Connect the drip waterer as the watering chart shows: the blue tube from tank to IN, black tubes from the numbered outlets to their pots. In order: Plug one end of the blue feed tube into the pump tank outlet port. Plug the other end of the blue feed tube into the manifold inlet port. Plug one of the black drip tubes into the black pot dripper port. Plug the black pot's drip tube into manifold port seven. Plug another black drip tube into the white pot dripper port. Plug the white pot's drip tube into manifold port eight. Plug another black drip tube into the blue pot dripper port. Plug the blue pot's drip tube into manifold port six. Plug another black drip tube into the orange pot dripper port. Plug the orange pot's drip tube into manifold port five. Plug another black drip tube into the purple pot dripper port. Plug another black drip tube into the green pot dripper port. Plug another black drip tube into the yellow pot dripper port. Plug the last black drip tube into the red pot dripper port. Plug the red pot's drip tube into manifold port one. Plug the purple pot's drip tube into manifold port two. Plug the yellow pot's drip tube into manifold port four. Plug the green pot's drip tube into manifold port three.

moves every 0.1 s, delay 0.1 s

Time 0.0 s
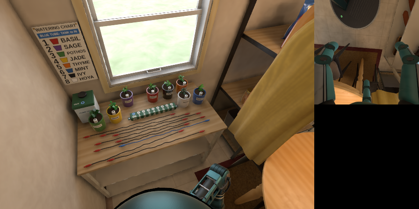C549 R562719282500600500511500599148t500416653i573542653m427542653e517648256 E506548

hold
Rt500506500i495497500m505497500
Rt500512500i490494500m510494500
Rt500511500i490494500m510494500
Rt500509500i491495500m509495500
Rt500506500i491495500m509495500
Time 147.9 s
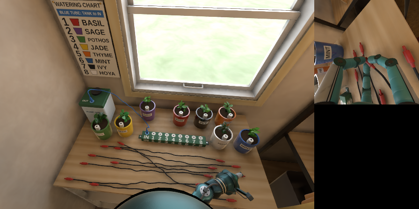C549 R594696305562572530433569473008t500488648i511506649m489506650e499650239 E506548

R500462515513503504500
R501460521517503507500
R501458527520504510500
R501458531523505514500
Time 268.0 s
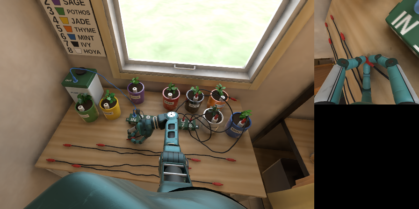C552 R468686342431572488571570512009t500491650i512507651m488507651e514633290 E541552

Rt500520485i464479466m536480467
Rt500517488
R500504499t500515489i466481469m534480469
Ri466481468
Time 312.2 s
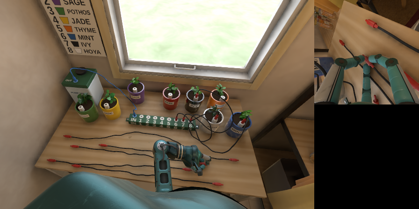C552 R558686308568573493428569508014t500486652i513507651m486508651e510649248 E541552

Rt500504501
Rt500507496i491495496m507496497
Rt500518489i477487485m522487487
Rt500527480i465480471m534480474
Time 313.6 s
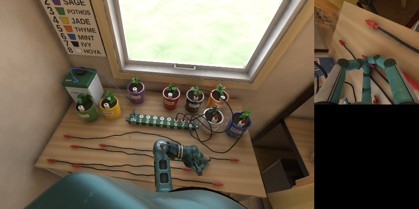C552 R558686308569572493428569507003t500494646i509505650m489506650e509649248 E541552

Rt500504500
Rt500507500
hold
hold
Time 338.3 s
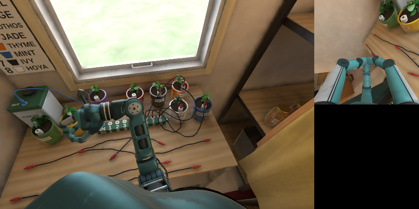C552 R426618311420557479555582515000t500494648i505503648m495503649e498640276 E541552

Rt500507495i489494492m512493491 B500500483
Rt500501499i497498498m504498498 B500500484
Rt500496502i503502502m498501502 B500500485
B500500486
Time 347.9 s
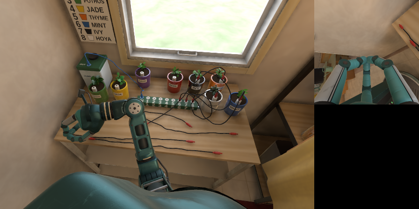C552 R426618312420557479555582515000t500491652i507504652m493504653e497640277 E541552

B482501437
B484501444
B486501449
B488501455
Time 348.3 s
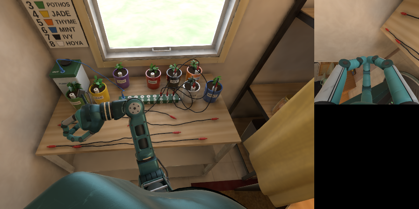C552 R426618312420557479555582515000t500491652i507504652m493504653e498640277 E541552

R500500500 B490501463
B493501472
R499500500 B495501480
B497501488
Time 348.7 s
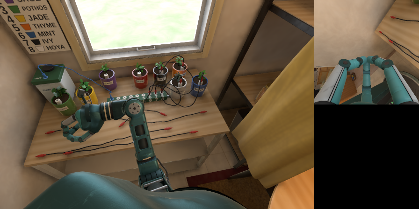C552 R426618312420557479555582515000t500491652i507504652m493504653e498640277 E541552

R500500500 B500501496
B509501505
R500500500 B521501514
B535501520
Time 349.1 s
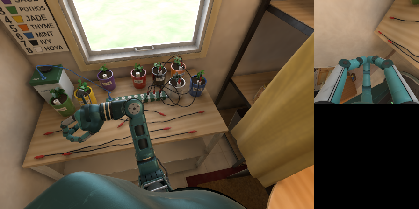C552 R426618312421557479555582515000t500491652i507504652m493504653e499640277 E541552

B546501526
B556502533
B561502539
B565502541
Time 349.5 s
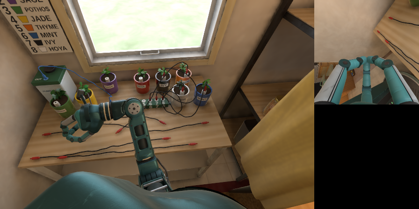C552 R426618311420557479555582515000t500491652i507504652m493504653e496640274 E541552

R499500500 B564502542
B561502541
B555502537
B546502531
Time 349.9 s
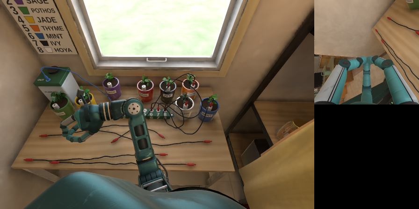C552 R426618311420557479555582515000t500491652i507504652m493504653e496640274 E541552

B535501523
B522501513
R499500498
hold
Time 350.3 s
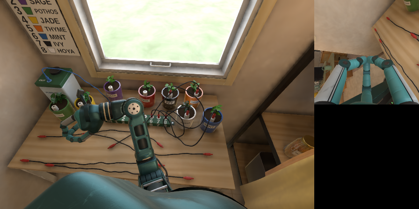C552 R426618311420557478555582515000t500491652i507504652m493504653e497640275 E541552

hold
hold
hold
hold
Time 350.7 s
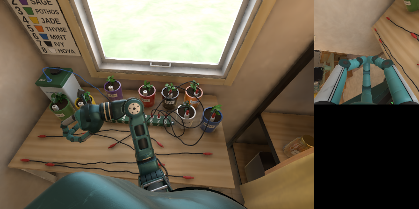C552 R426618312421557479555582515000t500491652i507504652m493504653e498640277 E541552

hold
hold
hold
hold
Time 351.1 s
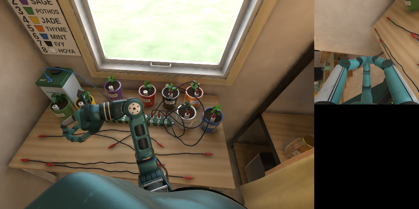C552 R426618311420557479555582515000t500491652i507504652m493504653e498640277 E541552

hold
R501498504501499498500t500501499i498499498m502499498
R502500508502499496500t500495500i505503499m495503499
R504513514503497492500t500488500i511507500m488507500
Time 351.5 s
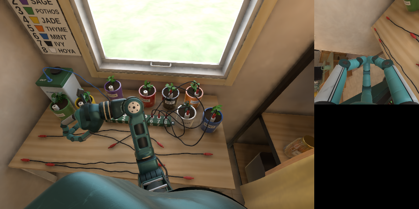C552 R426618312422558478556581516000t500491652i507504652m493504652e498640277 E541552

R506530520504495489500t500487501i513507501m486508501
R509544525505493488500m490506501
R513553527505491489500t500496500
R516556526503491491500i501501500
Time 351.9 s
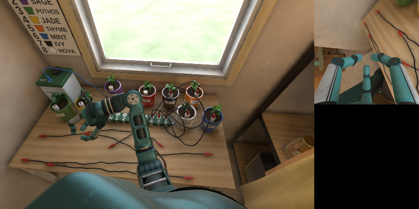C552 R430632321433570476566571525028t500478653i519511653m480511653e497637283 E541552

R519556523502492494500
R523556520500494497500
R526555517499496499500m501500500
R527551513498499501500
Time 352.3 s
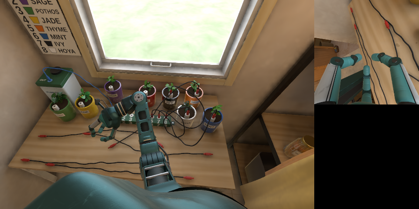C552 R438656330441575470567567533030t500477652i520512653m480512653e498633289 E541552

R526546509498500502500
R522538505499501502500
R515529503500501502500
R508520500
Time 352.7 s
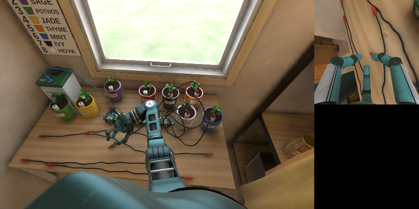C552 R448674333438572468564570532029t500477652i520512653m480511653e503631293 E541552

R502514499
R499507500501500499500
hold
hold
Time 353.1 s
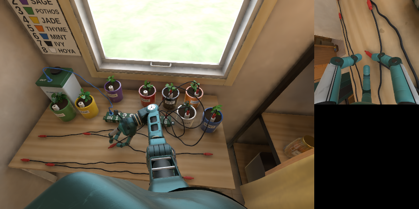C552 R449679333438572469564570532029t500477652i520512653m480511653e504629295 E541552

hold
hold
R497505500
R495509500
R493511500
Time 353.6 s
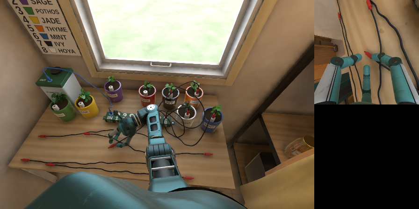C552 R448680333438572469564570532029t500477652i520512653m480511653e503629295 E541552

R493511499
R492511497
R492510496
R494509496
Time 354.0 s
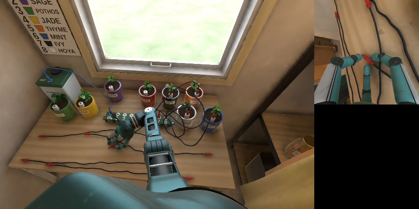C552 R445685333438572469564570532029t500477652i520512653m480511653e502627297 E541552

R496507498
hold
hold
R498505498
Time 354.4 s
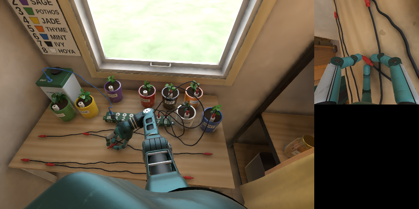C552 R444686333438572469564570532026t500477652i518510651m483510651e500626299 E541552

Ri502501502m497502502
hold
Ri503502502m496502502
Ri504502502
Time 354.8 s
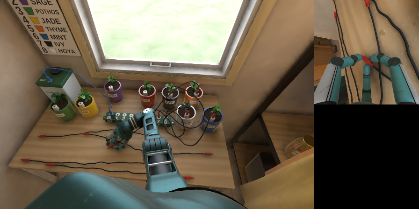C552 R444686333438572469564570532025t500477652i517510652m483510651e500626299 E541552

Rt500502500i500500501m499500501
Rt500505500i498499501m502499501
Ri497499501
Rt500505500i497498501m502499501
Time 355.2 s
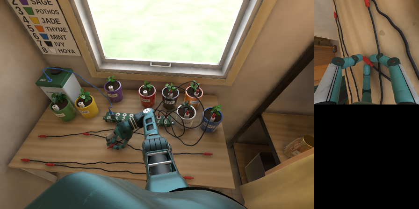C552 R444686333438572469564569532020t500481652i515509652m485509651e500626299 E541552

Rt500505500i497498501m502499501
Rt500505500i500500501m498501501
Rt500505500i502501500
Rt500501500i499499500m501500500
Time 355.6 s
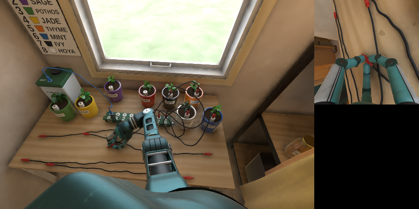C552 R444686333438572469564569533013t500487652i513507652m486508652e500626299 E541552

Rt500507496i488493494m511494495
Rt500518489i475486484m524486485
Rt500527481i464479469m535480470
Rt500523482i463479465m536479466
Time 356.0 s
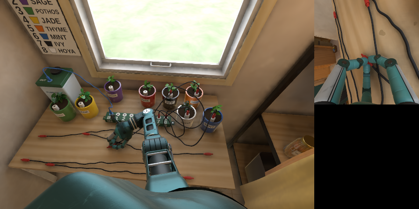C552 R444686332438572469564570532004t500496648i511506651m488507651e500626299 E541552

Rt500521484m536479467
Rt500515489i466480469m534480470
Ri465480468m534480469
Rt500515489i465480467m535480468
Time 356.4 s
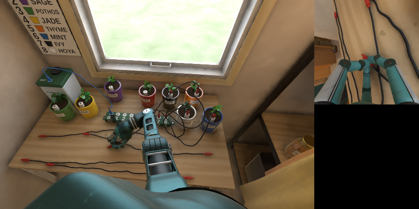C552 R444686333437572469564570532000t500501644i510506651m489506651e500626299 E541552

hold
Rt500500498i465480466m535480467
Rt500492500
Rt500489499
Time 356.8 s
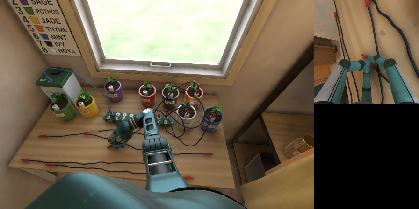C552 R444686333437572469564570532000t500500644i510506651m489506650e500626299 E541552

Rt500494501m535480468
Rt500501501
Rt500505501
hold
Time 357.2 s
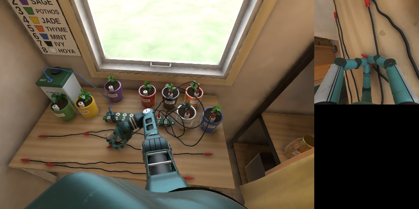C552 R444686333438572469564570532003t500494644i509505651m489506650e500626299 E541552

hold
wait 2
R501500498
R501495499
R502487500
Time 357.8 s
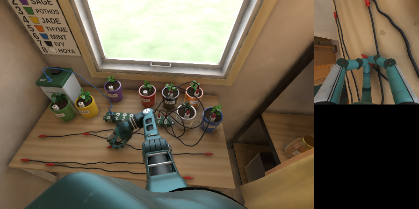C552 R444686332438572469564569532002t500496645i509505651m489506650e500626298 E541552

R502479501501500500500
R503472502505499499500
R504467504509499498500
R505465507514500497500
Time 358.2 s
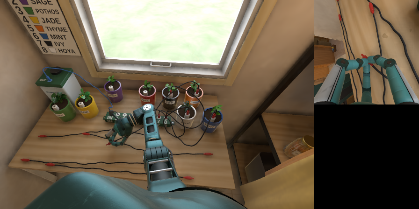C552 R445676333439574472565567536002t500496645i509505651m489506650e501631293 E541552

R506464509518501495500
R506464511523502493500
R507466512526503492500
R509471514528504490500
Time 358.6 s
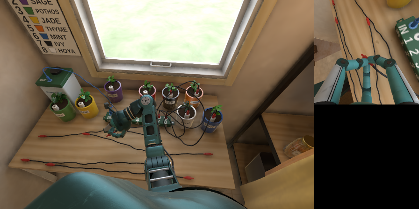C552 R448662338446584496571548551002t500496645i509505651m489506650e502636286 E541552

R511476516528505489500
R513482517528505487500
R515487518528505485500
R517492518527504482500
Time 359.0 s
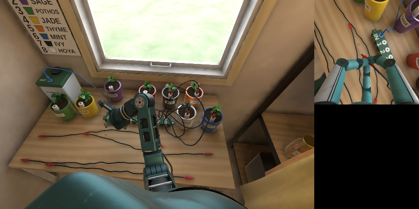C552 R453653346462586535580512559002t500496645i509505651m490506650e501639281 E541552

R518495519526503481500
R521499519523501479500
R523502520521499476500
R524506520517497473500
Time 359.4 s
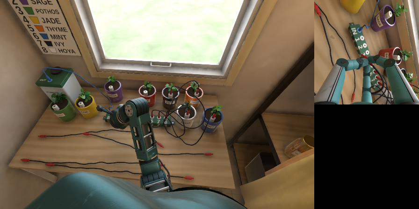C552 R462651355486575565579469553002t500496645i509505651m490506650e500641276 E541552

R525510520513496472500
R527515521508493470500
R527519521503491470500
R526522519497490473500
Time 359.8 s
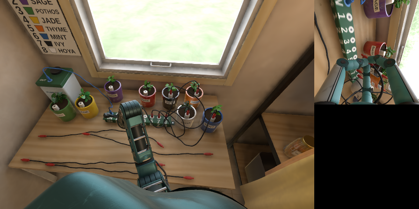C552 R474656364509564577553432551002t500496645i509505651m490506650e497641275 E541552

R524524517492490477500
R520524513491492483500
R514524508492495489500
R507521503495498494500
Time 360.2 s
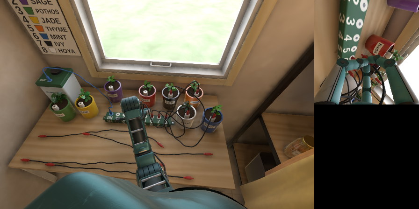C552 R483666370518567572524426563002t500496645i509505651m490506650e496638280 E541552

R501515501499499498500
R499508499
hold
R500500500500501501500
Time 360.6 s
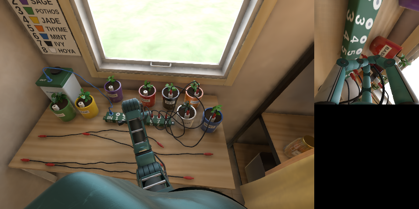C552 R484671370519568571521426565002t500496645i509505651m490506650e496638281 E541552

hold
hold
hold
R499503499502501501500
R499506498503502502500
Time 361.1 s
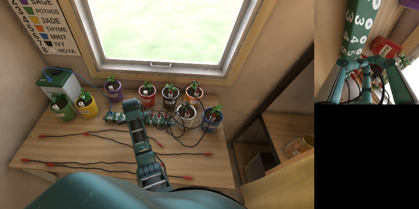C552 R484671370520568571522427564002t500496645i509505651m490506650e496638281 E541552

R499509498
R500509500
R500509501
R500508500
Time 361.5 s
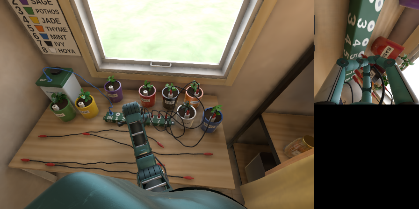C552 R483674370520566572524425562002t500496645i509505651m490506650e497639279 E541552

R500506499
hold
hold
hold
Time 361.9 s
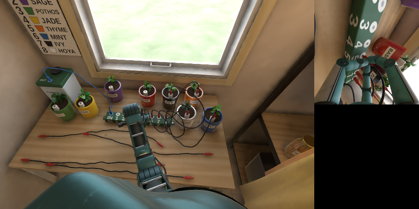C552 R483676370520566573524425562002t500496645i509505651m489506650e497639279 E541552

hold
R500504500
R500507500
R500511500
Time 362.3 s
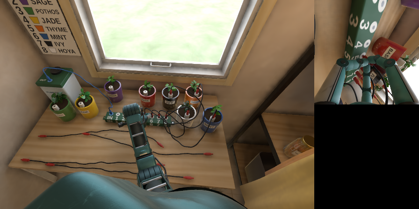C552 R483676370520566573524425562002t500496645i509505651m489506650e497639279 E541552

R500514499
R500515499
R500513500
hold
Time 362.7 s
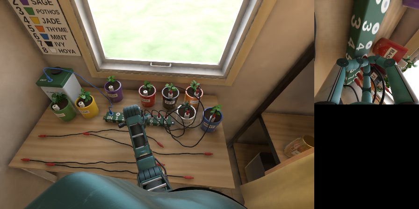C552 R483678371520565573524424561002t500496645i509505650m489506650e497640279 E541552

hold
hold
hold
hold
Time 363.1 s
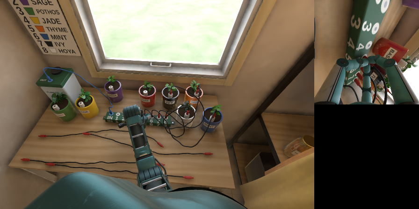C552 R483678371520565574524424560002t500496645i509505650m489506650e497640279 E541552

hold
hold
hold
hold
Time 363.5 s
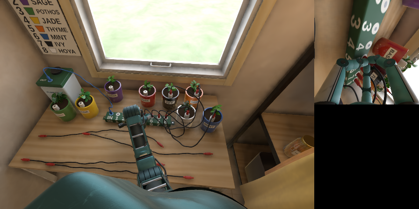C552 R483678371520565574524424560002t500496645i509505650m489506650e497640279 E541552

hold
hold
R501509499i478487484m522487485
R501507499t500501500i498499499m503499499
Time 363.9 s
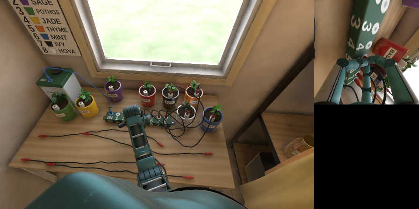C552 R483678371520565574524424560002t500496645i509505650m489506650e497640279 E541552

R501505500t500499500i501500500m499500500
R501503500t500498500i501501500m499501500
R501500501t500497500i501501500m498501500
R501500500500500500500t500497500i502501500m498501500
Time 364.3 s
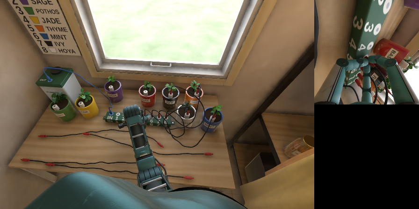C552 R483678370520566572524425562005t500495645i511506651m488507651e497640278 E541552

R500498497t500497500i503502500m496502500
R498496493i504502500
R497492488m498501500
R495487483t500494504i504502501m498501501
